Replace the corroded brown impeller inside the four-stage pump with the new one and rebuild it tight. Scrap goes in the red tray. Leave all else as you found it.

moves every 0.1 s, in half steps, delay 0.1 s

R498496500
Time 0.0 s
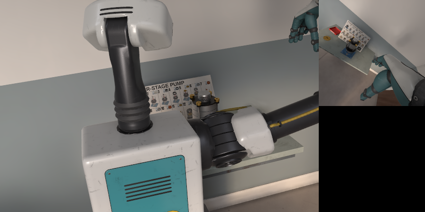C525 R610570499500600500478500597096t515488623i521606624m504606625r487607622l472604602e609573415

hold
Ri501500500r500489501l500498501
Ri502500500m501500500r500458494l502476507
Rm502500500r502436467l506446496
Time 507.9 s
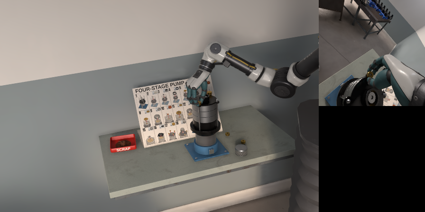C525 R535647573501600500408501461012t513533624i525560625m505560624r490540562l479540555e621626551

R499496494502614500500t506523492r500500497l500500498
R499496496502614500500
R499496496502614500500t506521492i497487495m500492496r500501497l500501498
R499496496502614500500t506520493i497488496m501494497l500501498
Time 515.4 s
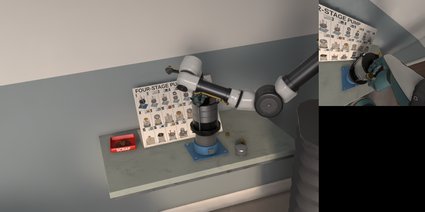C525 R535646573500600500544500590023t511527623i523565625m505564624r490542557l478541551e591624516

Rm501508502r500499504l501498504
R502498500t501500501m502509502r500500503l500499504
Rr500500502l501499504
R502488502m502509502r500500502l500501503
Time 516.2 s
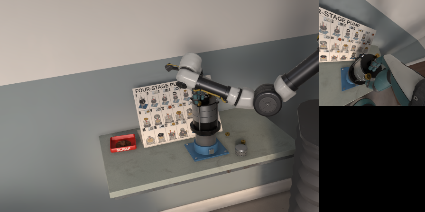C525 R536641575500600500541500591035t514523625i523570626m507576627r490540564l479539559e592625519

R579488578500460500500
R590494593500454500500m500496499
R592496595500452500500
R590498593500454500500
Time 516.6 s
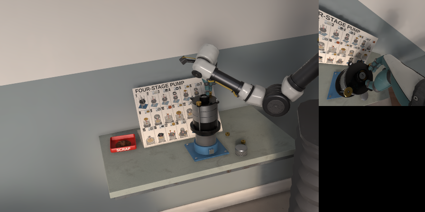C525 R551640591500600500515500599032t514523625i523570626m506571625r490540566l478539559e612632535

R583502585500454500500
R579516578500452500500
R568546568502446500500
R555580553500444500500
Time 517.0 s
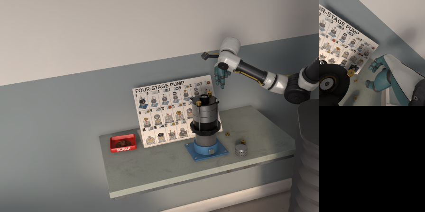C525 R567642608501600500482500598032t514523625i523570626m507570625r490540566l478539559e644626558

R533608531498444502500
R514622513498448502500
R502632502500452502500
R498634498502454502500
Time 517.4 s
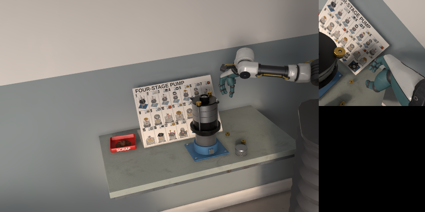C525 R574663614501600500447501585032t514523625i523570626m507570625r490540566l478539559e660622560

R498636498502454502500
R500632498500456502500
R500624498500458500500
R500606498502464500500
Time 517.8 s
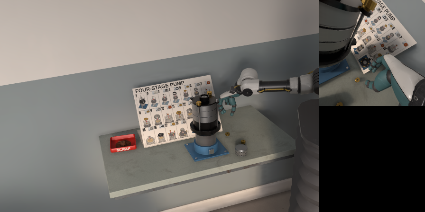C525 R574689615500600499424501565032t514523625i523570626m507570625r490540566l478539559e657629553

R499582496502476500500
R499552496500486502500
R499524496500494500500
hold
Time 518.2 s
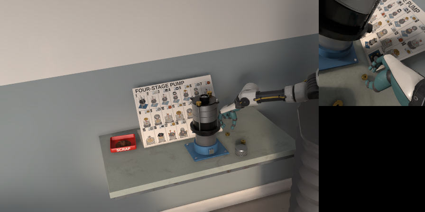C525 R573704614500600500415500553032t514523625i523570626m507570625r490540566l478539559e651631551

hold
R500514498
R498530498
R499540496
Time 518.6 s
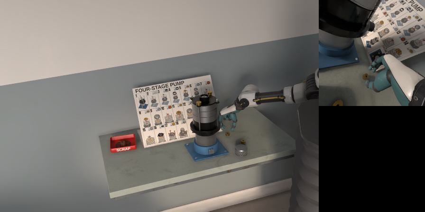C525 R574708614500600500415500552032t514523625i523570626m507570625r490540566l478539559e648632550

R498532498
R500518498
hold
hold
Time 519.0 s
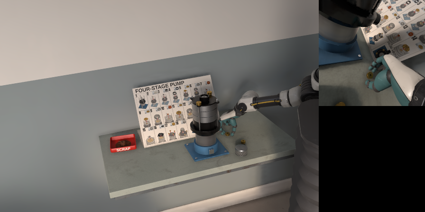C525 R573712614500600500415500552032t514523625i523570626m507570625r490540566l478539559e645633549

hold
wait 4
Rt501505500i500494500m500495500
hold
Rt500505500i500493500m500495500
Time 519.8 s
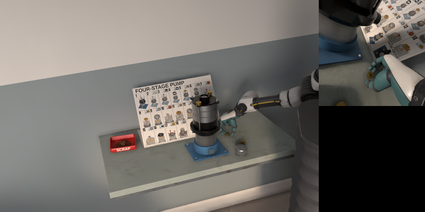C525 R573712614500600500415500552025t515527625i523566626m507567625r490540566l478539559e645633549

Rt500505500i500493500m500495500
Rt500504500i500494500m500495500
Rt500504500i500493499m500495500
R500496498t500499500i500498499m500495500
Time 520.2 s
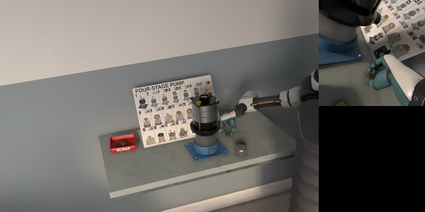C525 R573712614500600500415500552016t515530625i524560626m507561625r490540566l478539559e645633549

Rt500502499i500497499m500499500
Rt501509498i499496499m500498499r500500499
Rt501515496i499494498m499497498r500500497l501500497
R500492498t501513497
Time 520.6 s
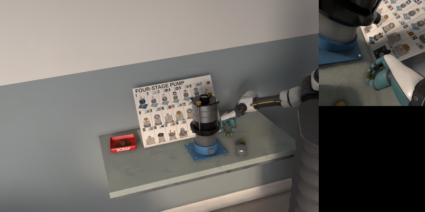C525 R573712614500600500415500552014t515531625i524559626m506561625r490540565l479539559e645633549

R500484498i499493498m500495498r500500497
R500474498m500495498r500500497l501501497
R500466498
R501470496r500500497
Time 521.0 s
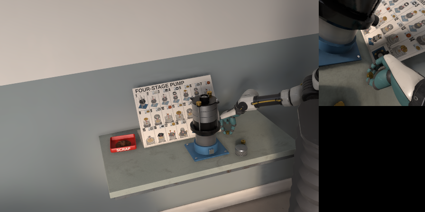C525 R574709614500600500415500553013t515531624i524559626m506560625r491540561l479540555e648632549

Rr500500497l500500498
hold
Rr499501497l500500498
R498496500
hold
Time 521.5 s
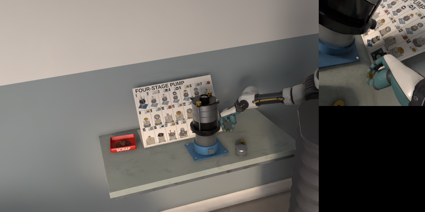C525 R574707614500600500415500552013t515531624i524559626m506560625r490540558l479540552e649632550

R500492498r500501499l500501499
R501478496500498500500
R501460496500494502500
R497434493500480502500t502511497r500502499l500501499
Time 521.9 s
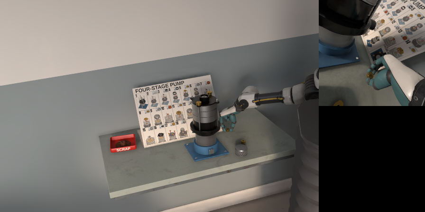C525 R573705614500600500414500552013t515531624i524559626m506560625r490541557l479541551e651631551

R494412489500466500500
R491390482500450500500
R492378478500442500500t502513496i498492497m500494497
R490368478500436500500t502515496i498491497
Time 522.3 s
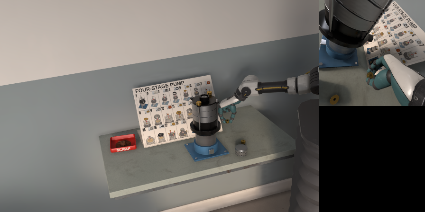C525 R572688612500600500404500529013t515531625i524559626m506560625r490543556l478542551e660620561

R490368478498436500500t502515495m500493497
R490368478498434500500
R488368477498434500500
R485368473500434500500
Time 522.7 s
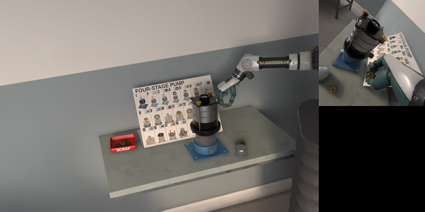C525 R571663608500600500401500486013t515532624i524559626m506560625r490543556l478542551e662602574

R481372464498432500500
R473388442498428500500
R460408421498424500500
R450440399500426500500
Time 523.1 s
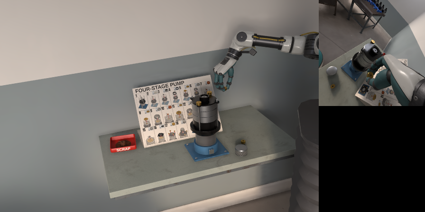C525 R566641600500600500418500443013t515532624i524559626m506560625r490543556l478542551e651601577

R445466394500430500500
R452496403498438500500
R463516428498446500500
R480532457500462500500t501513496i499492497m500495498
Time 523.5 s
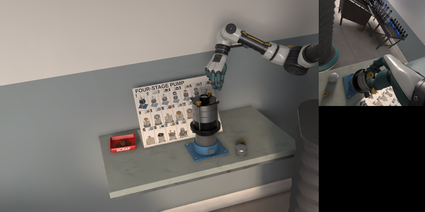C525 R557636582500600500451500413013t515532624i524559626m506560625r490543556l478542551e630613568

R493536482500478500500t500510497i499493497m500496498
R503524496
Ri498494498
R503498496500500500500t502511497
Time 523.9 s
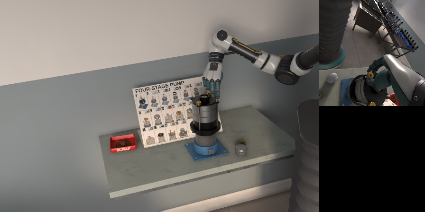C525 R555642578500600500463500407013t514531624i524558625m507560625r490543556l478542551e626615564

R501496496
hold
hold
R501496496
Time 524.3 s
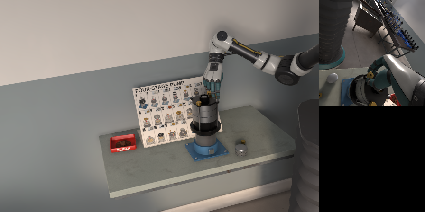C525 R555642578500600500464500407013t515531624i524559626m507560625r490543556l478542551e626615564

hold
hold
R501496496
hold
R501496494
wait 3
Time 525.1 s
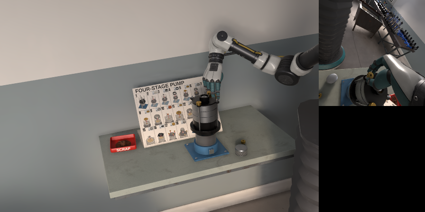C525 R555642578500600500464500407013t515531624i524559626m507560625r490543556l478542551e626616564

R502502498
R502510500
R502516500
R502518498
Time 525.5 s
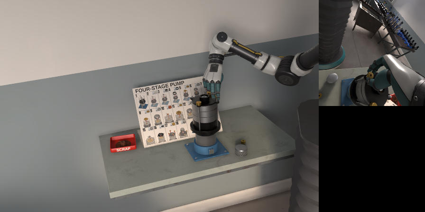C525 R555644578500600500463500407013t515531624i524559626m507560625r490543556l478542551e626616564

R502510498
hold
hold
R500498498502542500500i499493498
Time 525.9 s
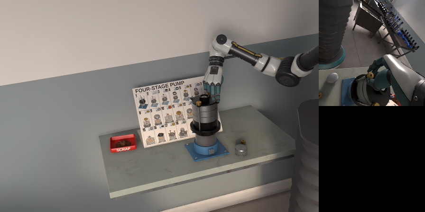C525 R555646578500600500463500407013t515531624i524559626m507560625r490543556l478542551e627617563

R500498498502582500500
R503498496500606500500t501512497
R502498498500608500500t501514496i498491497m499495498
R501498496500606500500t502515496m499493498
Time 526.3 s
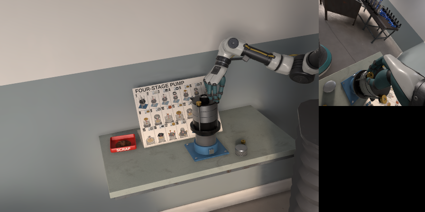C525 R555646578501600500417501445013t514532624i524559626m506561625r490543556l478542551e646616567

R499498496500606502500t503514496
R499498496500608502500m500492497
R499498496502612502500
R498498498502612500500
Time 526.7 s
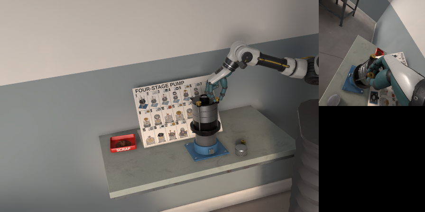C525 R555646578500600500401500513012t514532624i524559626m506560625r490543556l478542551e653623560

R498498498500610500500
R498498498500610500500
R500498498500610498500
R501498496500612498500
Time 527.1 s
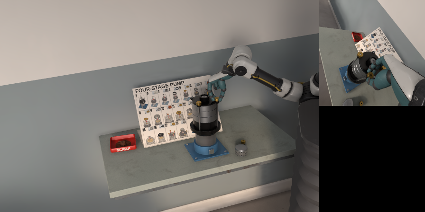C525 R555646578499600499435500576012t515532624i524559626m506560625r490543556l478542551e635639536

R501498496500612498500
R501498496500614498500
R501498496500612498500
R501498496502584498500
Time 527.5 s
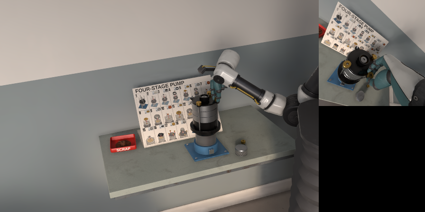C525 R555646578499600499504501600012t515532624i524559626m506560625r490543556l478542551e615638522

R501496496502544498500
hold
hold
R501498496t503511497i498492497m500495498
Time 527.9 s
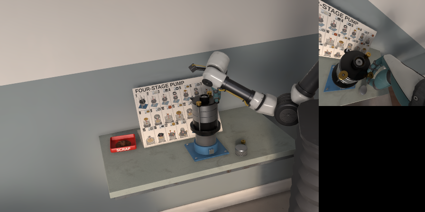C525 R555646578500600500523500597012t514532624i524559626m506560625r490543556l478542551e611637520

Rt501505499i499496499m500498499
R501498496500496500500t500499500i500501500m500501500
R501496496500484500500t500497500i500503500m500502500
R503498496500450500500t500495500i500504500m500504500
R502498498500416500500t500493500i500509499m500507500r500499502l500499501
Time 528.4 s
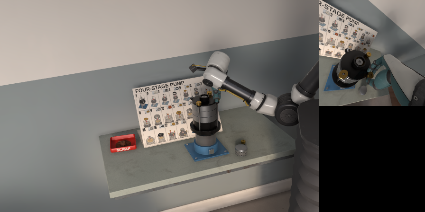C525 R555646578500600500516500599017t514530624i524561626m506562625r490543556l478542551e614638521

R502496498500396500500t500496500i499507499m500507500r500498506l501498505
R502494498500390500500m500503500r500499505l500498504
R500494498500388500500t501501500i500501500r500499503l501499506
R500496498500388500500r500498504l500499504
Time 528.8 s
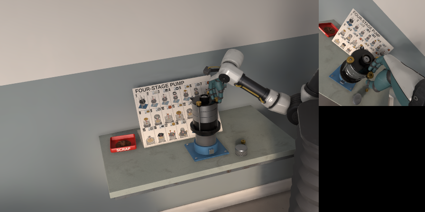C525 R555646578501600500449500586029t514525624i523569625m506569625r490541561l478540555e632640533

R501496496500390502500l501499504
R501496496498394502500i500499500l500500502
R499496494498392502500r500500502
R494496497498392500500l500500501
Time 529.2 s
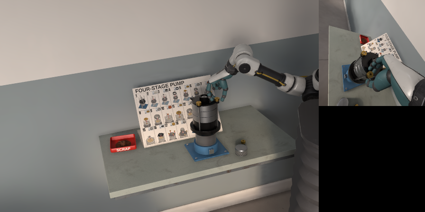C525 R556646578501600501405500530026t515526624i524568625m506565624r490539564l479539559e652626558

R494498499498392500500m500503501
R496496501498392502500r500501501
R498496500498394502500
R498494500498392502500m500499500
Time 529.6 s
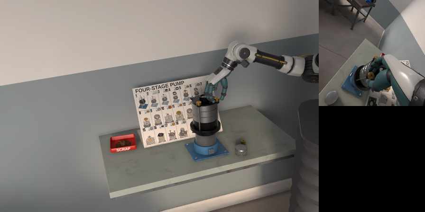C525 R555646578500600501409501458027t515526624i524568625m506568625r491540566l479539560e648616567

R498496498500390500500
R498496498500390500500
R499496496500420500500
hold
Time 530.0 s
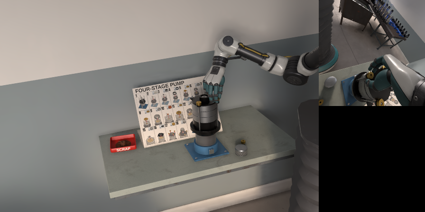C525 R555646578499600500459500409027t515526624i524568625m506567625r491540566l479539560e626617563

R503496496500492498500
hold
hold
R500498498t500505500i500496500m500495500
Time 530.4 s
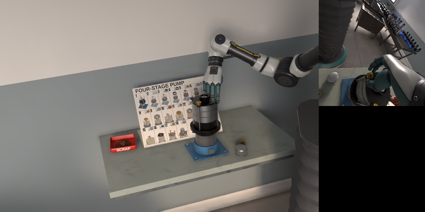C525 R555646578500600500467500406027t515526624i524568625m506567625r491540566l479539560e625617563

R500498498502498500500
Rt500505500i500496500m500495500
R500496498500502500500t500499500i500496500m500496500
R501496496500510500500t500499500i500496500m500497500
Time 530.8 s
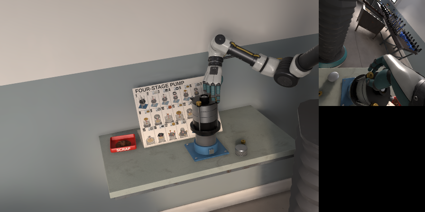C525 R555646578500600500468500405018t515529625i524564625m506562625r491540566l479539560e625617563

R501496496500522500500t500504499i499500500m500499499
R503496496500554500500t501514496i499496498m500495497r500500498l500501498
R502496498500586500500t502524493i498492497m500491496r500500497l501500497
R505496497500606500500t503524492i499491497m499491496
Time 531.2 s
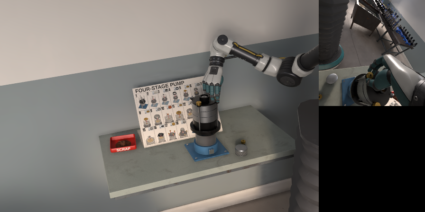C525 R555646578500600500446500416015t514531624i523561625m506560624r491540565l479539559e636617565

R503496496500608502500t504524491i498490497m499490496r500500497l501501497
R501496494500608502500m499489495r499500497l501500497
R499496494500608502500i498489496
R499496494502606500500r500500497l500500498
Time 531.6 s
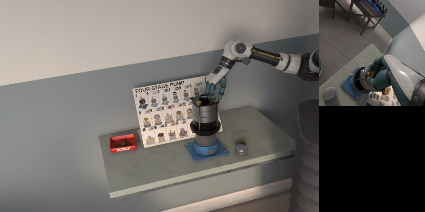C525 R555646579500600500404500473012t514533624i523562625m506560624r490540561l479540555e653617566

R497496493502608500500
R497496493502612500500r500501497l500500498
R499496496500612500500
R499496496500612500500l500501498
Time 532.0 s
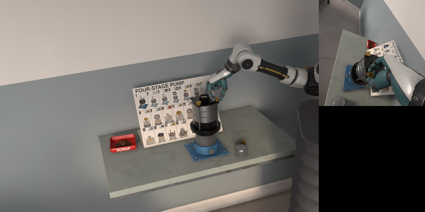C525 R555646578500600500414500551012t514533624i523561625m506559624r490541558l479539553e645634547

R499496496500612500500
R499496496502612498500r500501499
R498496498500610498500
R496496497500612498500
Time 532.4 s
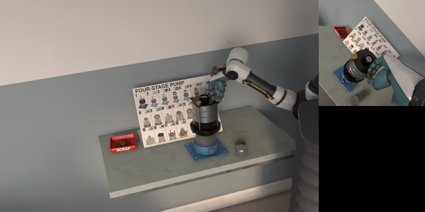C525 R556646578499600500463500593012t514533624i523561625m506559624r490541557l479541552e624640525

R498496498500606498500r499501499l500501499
R499494496502574498500
R498494498502536498500
hold
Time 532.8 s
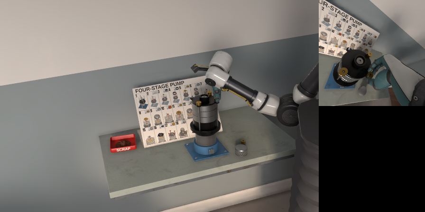C525 R555646578499600500521500598012t514533624i523561625m506559624r490542556l478542551e612637520

hold
Rt503518494i499491497m500492496r500501500
Rt501507498i500497499m500497499
R498496498500496500500t500499500i500501500m500501500r500499500
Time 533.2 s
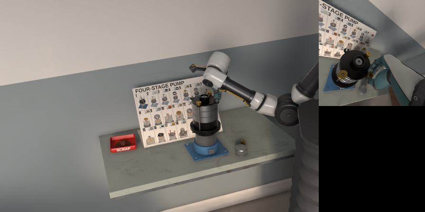C525 R555646578500600501523500597013t514532624i523561625m506559624r490543556l478542551e611637520

R498496498500484500500t500497500i500503500m500503500r500499500
R498496498498450500500t500496500i500505500m500505500
R500496498500416500500t501495500i500506500m500507500r500499502l500499501
R503498496500394500500i500503500m500507500r500499506l501498505
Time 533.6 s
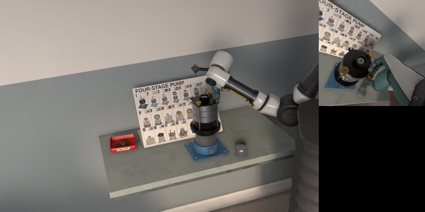C525 R555646578500600500493500600022t514528624i523566625m506565625r490542556l478541551e617639522

R505498497500390500500m500503500r500499505l500499504
R502496498500390500500l501499506
R500496498500390500500i500500501r500500502
R499496496500388500500m501500501r500500502l501499504
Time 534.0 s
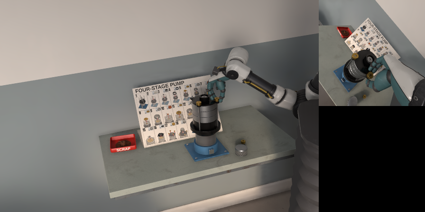C525 R555646579500600501427500569027t515526624i523567625m506568625r490541562l479539557e638638539

R501498494500392500500r500500502l500500502
R499498494498392502500m501502501r500500502
R497498495498390500500m501505501r500500502l500500501
R496498499498392500500m500504501r500500502
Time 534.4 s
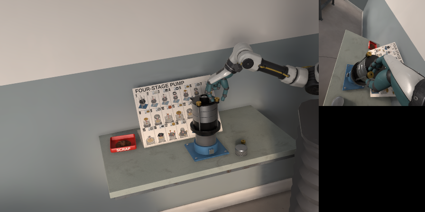C525 R556646578501600501400501503027t515526624i523568626m507567625r490540564l478539559e653622562

R496496499498392500500
R498496500498392500500m500499500
R498496500498390502500m500499500
R500498498498390502500
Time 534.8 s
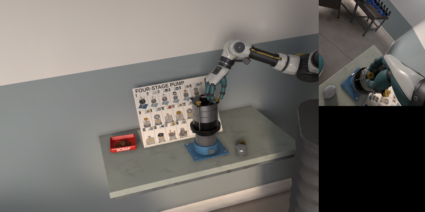C525 R555646578500600501424501435027t515526624i523568626m507568625r490540566l478539560e643616567

R500496498498392500500
R499494496500422500500
R499494496500462498500
hold
